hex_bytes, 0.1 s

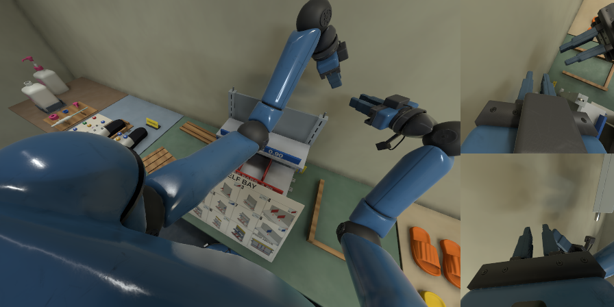R 416 286 442, -27 20 94, -94 17 -30, 23. L 352 253 510, 68 72 11, -16 30 -94, 20. Base. Camera 746, 0 79 62, 100 0 0

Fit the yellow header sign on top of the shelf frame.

86480382282D8668CBC1C800800800800800800C99800800800
